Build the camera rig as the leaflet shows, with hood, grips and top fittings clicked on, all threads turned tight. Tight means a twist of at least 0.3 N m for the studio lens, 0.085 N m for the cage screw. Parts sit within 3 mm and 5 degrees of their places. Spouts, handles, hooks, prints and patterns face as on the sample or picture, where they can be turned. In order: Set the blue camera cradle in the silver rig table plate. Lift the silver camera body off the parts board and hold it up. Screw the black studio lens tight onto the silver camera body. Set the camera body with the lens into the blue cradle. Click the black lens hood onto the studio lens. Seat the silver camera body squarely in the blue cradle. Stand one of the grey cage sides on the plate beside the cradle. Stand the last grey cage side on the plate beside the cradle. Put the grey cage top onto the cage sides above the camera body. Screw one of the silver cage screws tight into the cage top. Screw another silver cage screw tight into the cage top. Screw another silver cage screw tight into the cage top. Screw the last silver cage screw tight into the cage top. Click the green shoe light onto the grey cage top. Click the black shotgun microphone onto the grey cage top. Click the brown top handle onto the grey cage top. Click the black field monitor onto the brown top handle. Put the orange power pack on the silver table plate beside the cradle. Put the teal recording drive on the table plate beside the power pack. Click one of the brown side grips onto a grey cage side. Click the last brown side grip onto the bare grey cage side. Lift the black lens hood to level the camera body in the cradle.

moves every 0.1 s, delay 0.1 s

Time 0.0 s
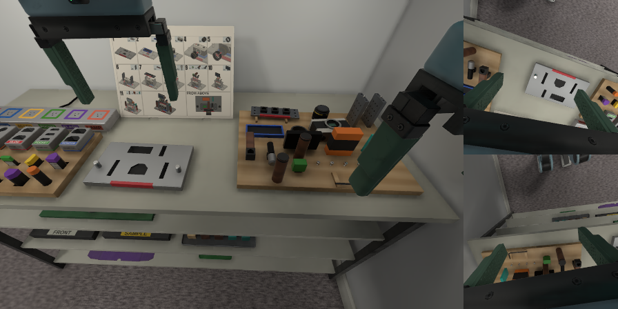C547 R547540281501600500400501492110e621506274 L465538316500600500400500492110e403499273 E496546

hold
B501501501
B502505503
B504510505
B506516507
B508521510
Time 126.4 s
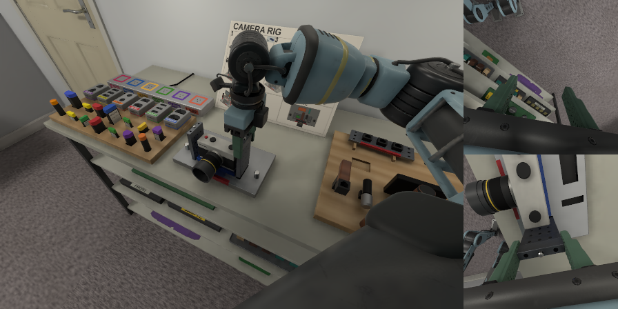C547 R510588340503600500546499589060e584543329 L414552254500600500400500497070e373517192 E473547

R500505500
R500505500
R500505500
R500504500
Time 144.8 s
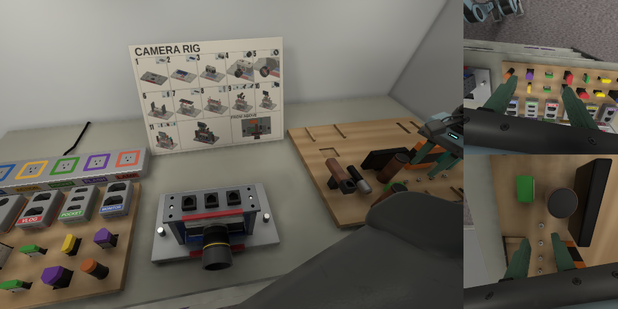C547 R623598331502600497459503591032e647537259 L414552254500600500400500497070e373517192 E473547

R500514500
R500506500
hold
hold
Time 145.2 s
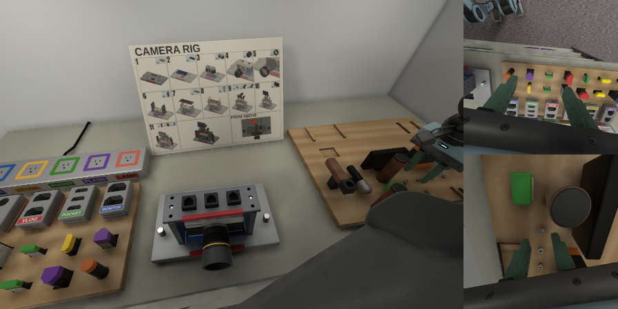C547 R623605331502600497459503591032e647537260 L414553254500600500400500497070e373517192 E473547

R497509500500499501500
R495517499500499502500
R496518499
R498514500500500501500
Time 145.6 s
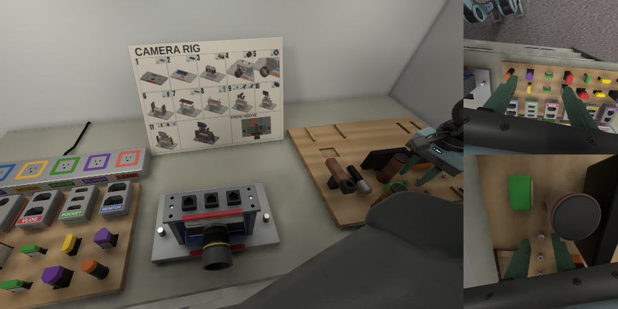C547 R622609330501600497458503591032e647537261 L414553254500600500400500497070e373517192 E473547

R499508500
hold
hold
R500500500500500500468
hold
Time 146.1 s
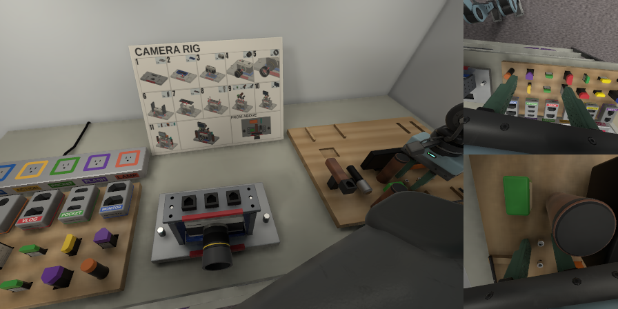C547 R621612330500600497458503591032e647537261 L414552254500600500400500497070e373517192 E473547

hold
hold
hold
hold
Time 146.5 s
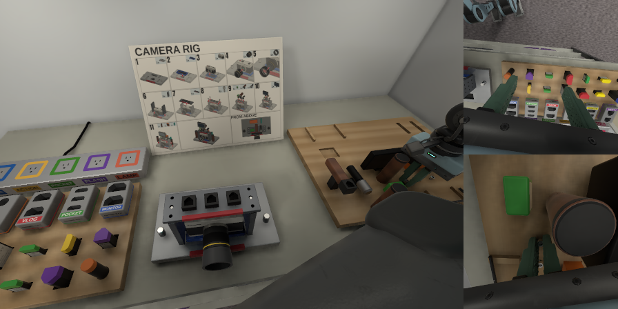C547 R621612330500600497458503591009e647537262 L414552254500600500400500497070e373517192 E473547

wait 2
R500487500
R500473500e501501494
R500459499e501502493
R497449498500498500500e501501494
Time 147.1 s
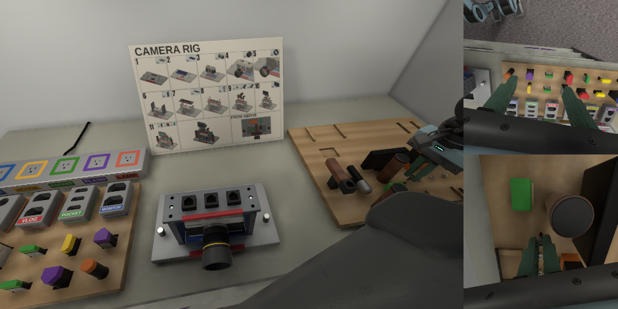C547 R621606330500600497458502591009e647537260 L414552254500600500400500497070e373517192 E473547

R490444497500493500500
R482444496500487500500
R470455495499478500500
R459470494499470500500
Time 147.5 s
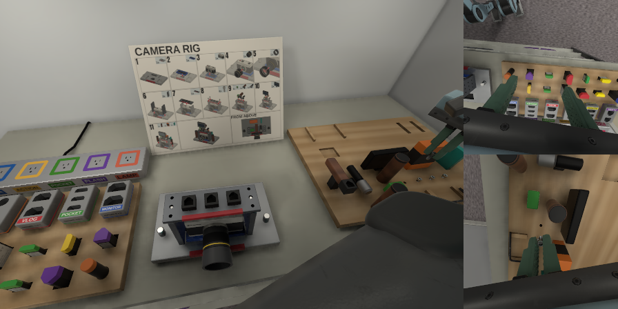C547 R617583330500600498449502586009e647536260 L414552254500600500400500497070e373517192 E473547

R453484493499467500500e495506526
R451490493500467500500
R449493492500468500500
R446495491499468500500
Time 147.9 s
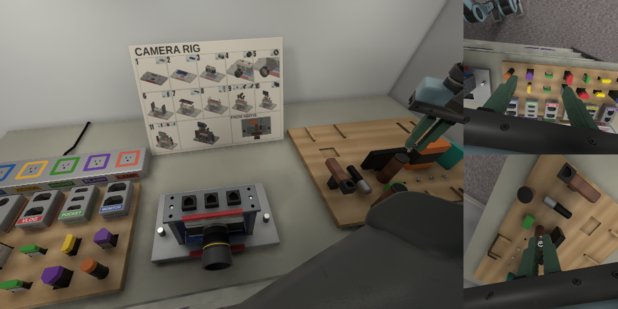C547 R596573326502600498413502549009e645538270 L414552254500600500400500497070e373517192 E473547

R443496490499467500500
R442496490499467501500
R440496489500468501500
R439496489500468501500
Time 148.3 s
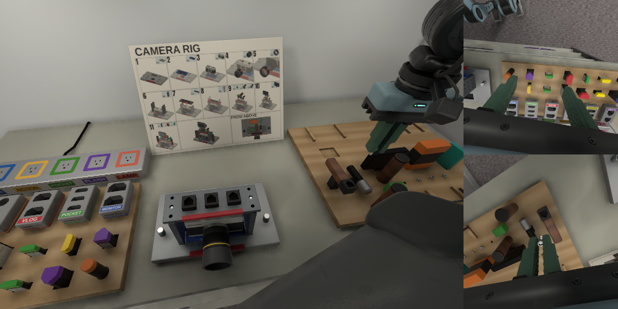C547 R571571322502600498400502502009e638539288 L414552254500600500400500497070e373517192 E473547

R438497489499469501500e457501554
R438498488499470501500
R437498488500471501500
R437498487500472501500e442492541
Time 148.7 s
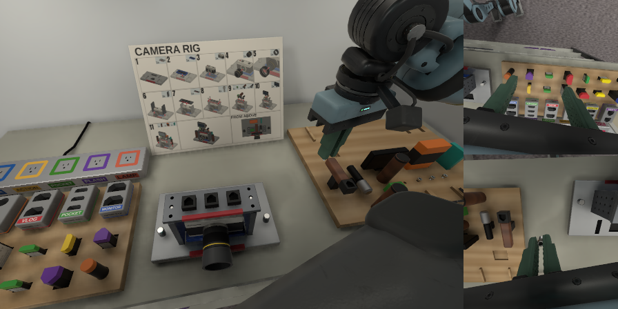C547 R548570318503600498407502462009e620540310 L414552254500600500400500497070e373517192 E473547

R437498487500473501500e440482533
R437498487500473501500e439482527
R437499487500474501500e437481521
R437500487500475501500e436482513
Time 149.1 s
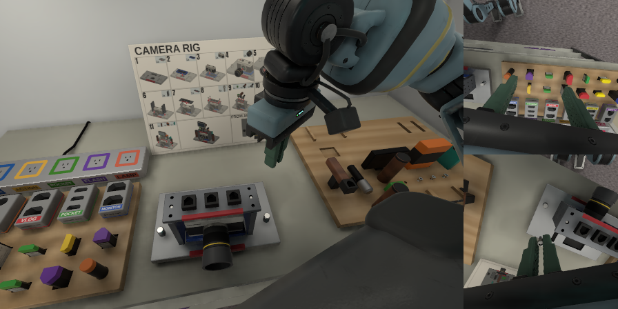C547 R518569311503600499434501425009e593534326 L414552254500600500400500497070e373517192 E473547

R438501487500476501500e436488509
R438501487500476501500
R441500488500477501500
R445502489500479501500
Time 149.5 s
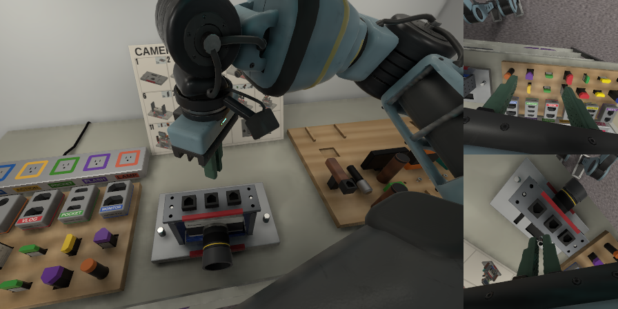C547 R494569306503600500461501408009e565529330 L414552254500600500400500497070e373517192 E473547

R456509491500483501500
R469517494500488501500
R484521498500494501500
R494518501
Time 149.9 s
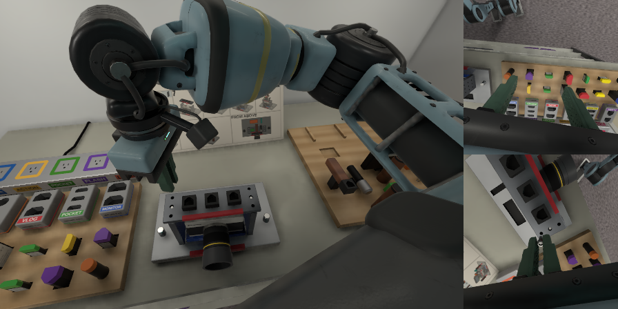C547 R474574302503600501488501401009e545531328 L414552254500600500400500497070e373517193 E473547

R499511501e502504501
Re501498500
hold
hold
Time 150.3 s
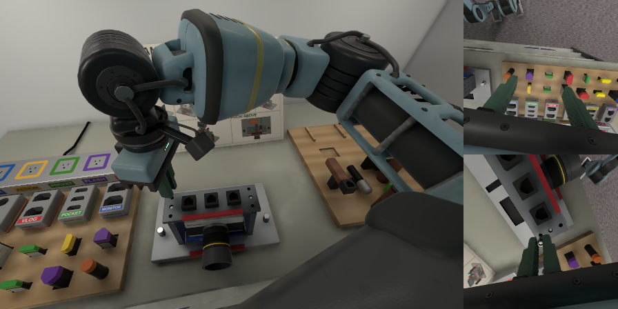C547 R473578302502600501488501401009e544533328 L414552254500600500400500497070e373517192 E473547

R500500500
R500502500502500500500
R500503500503500499500
R500504500
R500504500
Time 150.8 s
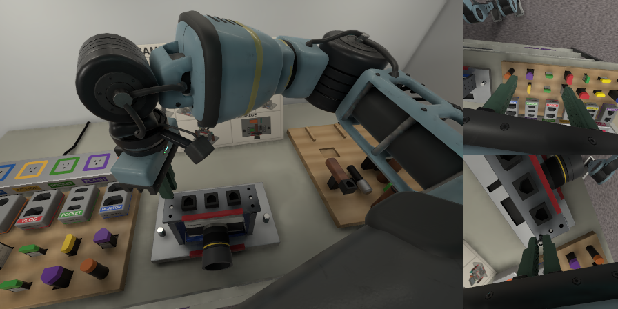C547 R473579302503600503488504401009e544533328 L414552254500600500400500497070e373517192 E473547

R500504501
R500504501
R500505500
R500505500
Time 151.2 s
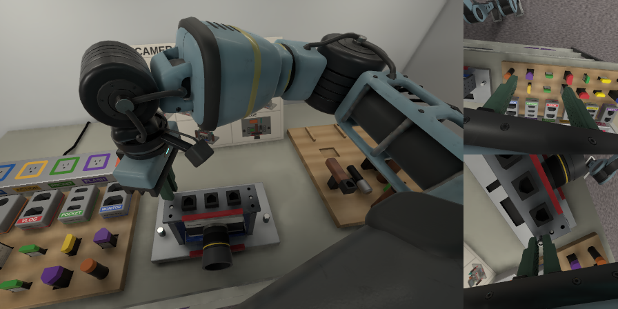C547 R473581302503600503488504401009e544534328 L414552254500600500400500497070e373517192 E473547

R500505500
R500504500
R500504500
R500504500
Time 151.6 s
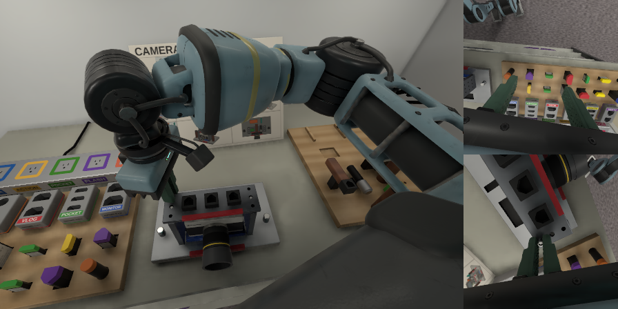C547 R473583302503600503488504401009e544535328 L414552254500600500400500497070e373517192 E473547

R500504500
R500500500
hold
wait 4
R500500500500503500500
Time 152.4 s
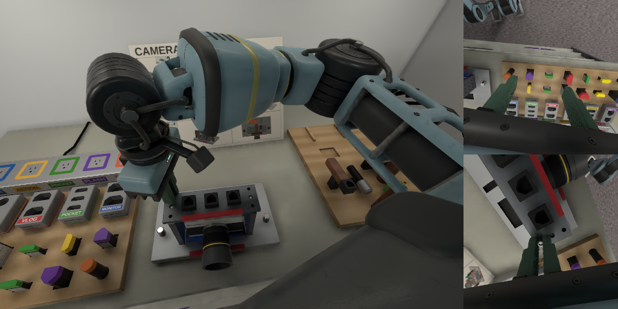C547 R473584302503600503488504401009e544536328 L414552254500600500400500497070e373517192 E473547

R500500500500519500500
R500500500500537500500
R500500500500550500500
R500500500500556500500
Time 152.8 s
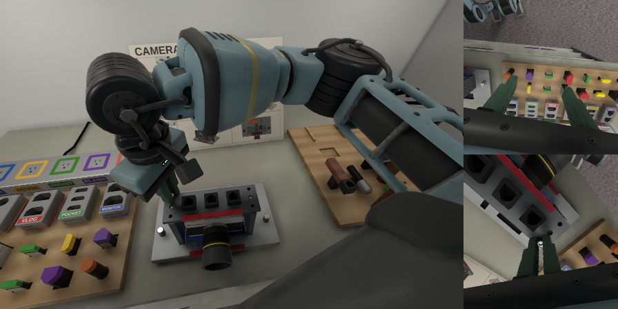C547 R473584302504600503453504412009e544536328 L414552254500600500400500497070e373517192 E473547

R499500500500559500500
R499500501500560501500e502495500
R499500501500560501500
R500500501500560501500
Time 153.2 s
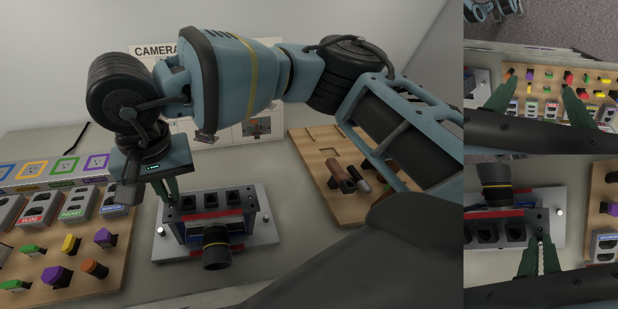C547 R473584302504600501402504480009e544535328 L414552254500600500400500497070e373517192 E473547

R500500500499560500500
R499500500499561500500e503493500
R499500501500560500500
R500500501500559500500
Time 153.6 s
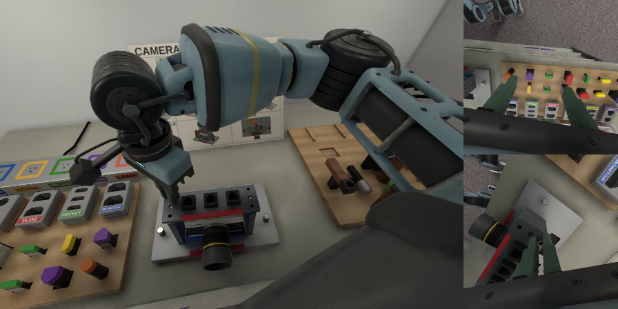C547 R473584302502600499423502563009e545533328 L414552254500600500400500497070e373517192 E473547

R500500501500559501500
R500500501500558501500
R500500500500557500500
R500500500500557500500e502491500
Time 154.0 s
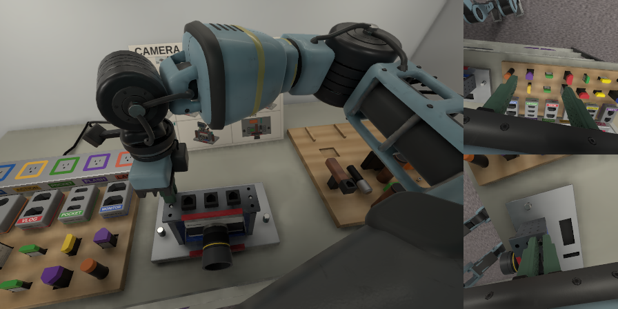C547 R473584303500600500498500600009e546531328 L414552254500600500400500497070e373517192 E473547

R500500500500558500500
R500500500500557500500
R500500500500557500500
R500500500500557501500
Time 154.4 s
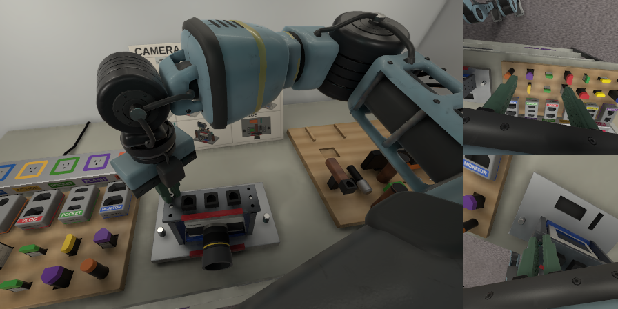C547 R473584303500600502574499567008e547528328 L414552254500600500400500497070e373517192 E473547

R500501500499557501500e500491498
R500501499499557501500
R500501499500555500500
R500501499500550500500
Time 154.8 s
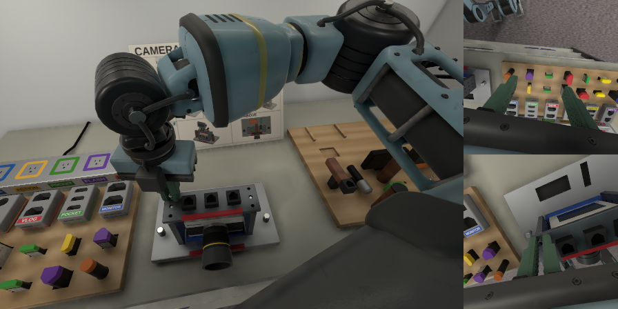C547 R474584302500600503599501490008e547524327 L414552254500600500400500497070e373517192 E473547

hold
R500501500499490500500
R500501501500461500510
R500501501500448500509e502507502
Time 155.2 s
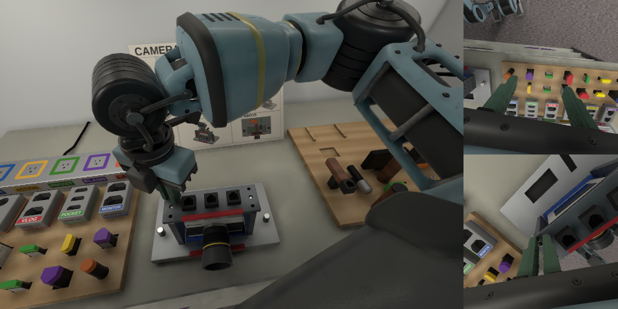C547 R474584302501600504596500473009e546523327 L414552254500600500400500497070e373517192 E473547

R500500500500444500500
R499499500500443500500
R500500501500443500500
R500500501500443500500e500506501
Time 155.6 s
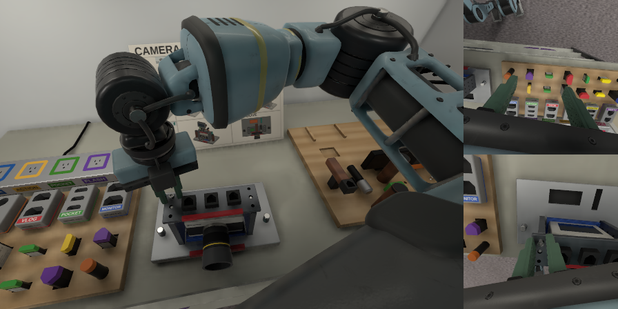C547 R473584302500600502585499553017e547526327 L414552254500600500400500497070e373517192 E473547

R500500500501443500500
R499500499501442500500
R499500500501440499500
R500500500500440499500e497505500
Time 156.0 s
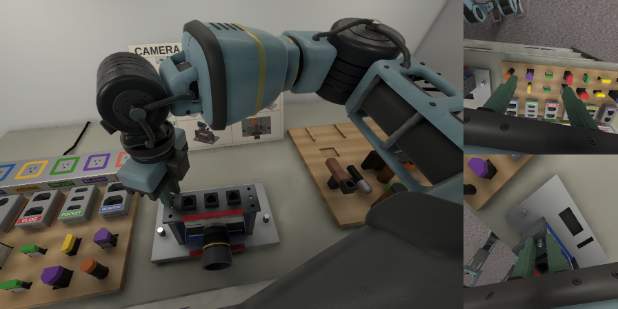C547 R473584302500600501526499597017e546529328 L414552254500600500400500497070e373517192 E473547

R500500500500440500500
R500500500501440500500
R500500500501440500500e498503500
R500500500501440500500
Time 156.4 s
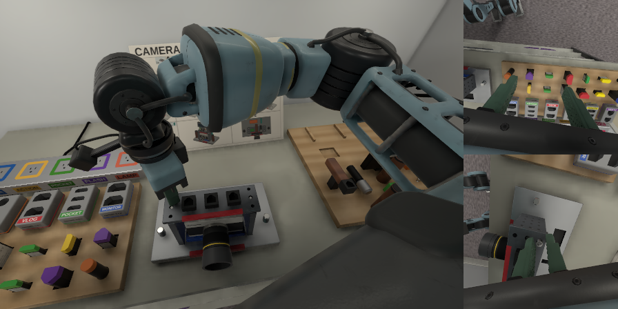C547 R473584302501600501441500581017e545532328 L414552254500600500400500497070e373517192 E473547

R500500500500441500500
R501500500500441500500
R501500500501440500500e499503500
R500500500501440500500
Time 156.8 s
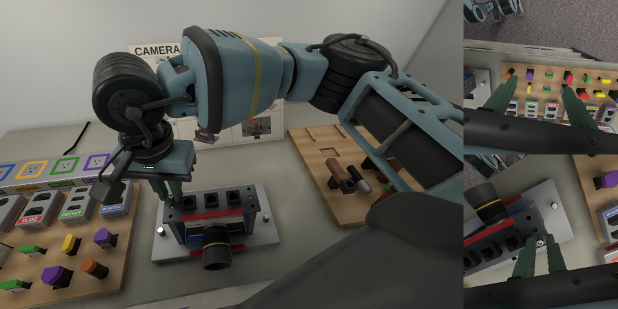C547 R473584302502600501400502506017e545534328 L414552254500600500400500497070e373517192 E473547

R500500500501440500500
R500500500500440500500e499504500
R500500500500441500500
R500500500500447500500
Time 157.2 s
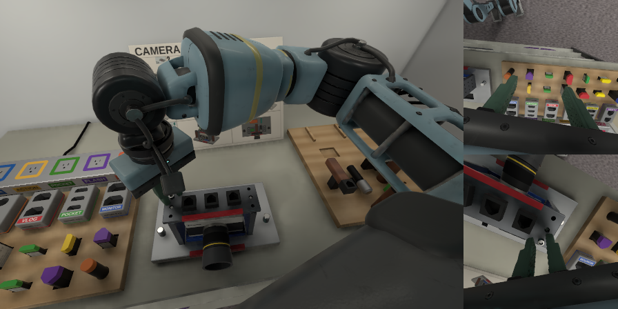C547 R473584302502600502441502419017e545536328 L414552254500600500400500497070e373517192 E473547

R500500500500457500500
R500500500500477500500e500499500
hold
R500500500500499500500
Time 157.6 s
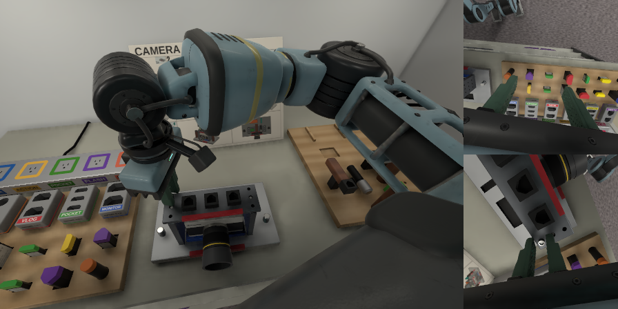C547 R473584302501600502487502401017e545537328 L414552254500600500400500497070e373517192 E473547

hold
hold
R500500500500520500483
R500500500500540500500
R500500500500551499500
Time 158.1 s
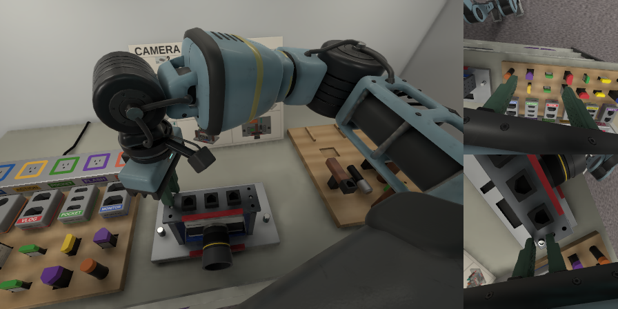C547 R473584302501600502477502403013e545536328 L414552254500600500400500497070e373517192 E473547

R500500499500557499500
R500500499500559500500e499493499
R500500500500559500500
R500500500500560500500
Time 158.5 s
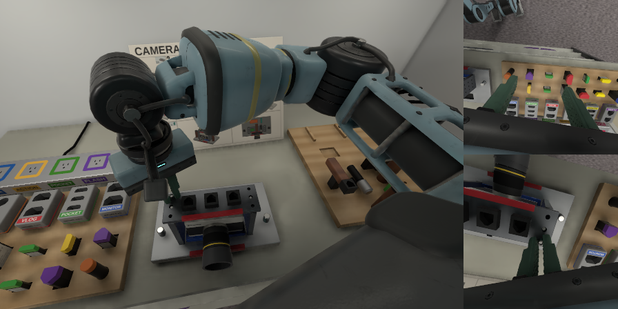C547 R473584302502600502413503450009e545534328 L414552254500600500400500497070e373517192 E473547

R500500500501560500500
R500500500501560500500
R499500500500560501500e500493499
R499500500500560501500
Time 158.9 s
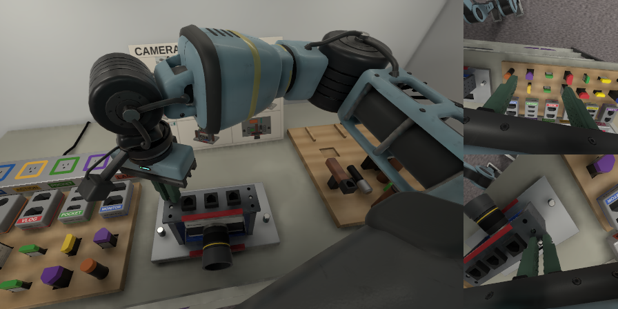C547 R473584302503600502403502525009e545533328 L414552254500600500400500497070e373517192 E473547

R500500500500560501500
R500500500501560500500
R500500500501560500500
R500500500500560500500e500491499
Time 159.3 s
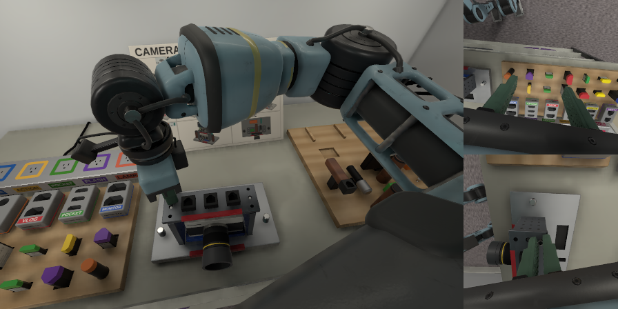C547 R473584302502600502469499595009e545531328 L414553255500600500400500497070e373517192 E473547

R500500500500560501500
R500500500501560500500
R500500500500560500500
R499500500500561500500
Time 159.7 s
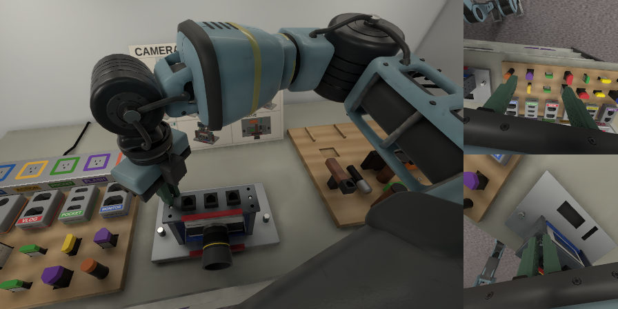C547 R473584302502600502544497590009e545528327 L414552254500600500400500497070e373517192 E473547

R500500500500561500500
R500500500501560500500e501489498
R500500500501559501500
R499500500500554501500
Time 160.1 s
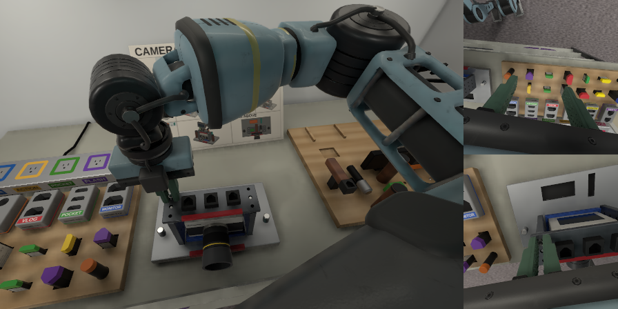C547 R473584302503600502599497510009e545525327 L414552254500600500400500497070e373517192 E473547

R499500500500543500500
R500500500500509500500
R500500500500474500510
R500500500500452500508
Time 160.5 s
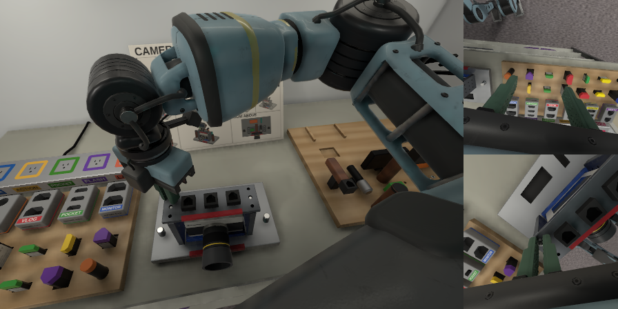C547 R473584302503600502591499459009e545522326 L414552254500600500400500497070e373517192 E473547

R500500500500443500500e499506501
R500500500500441500500
R500500501500440500500
R500500500500440500500
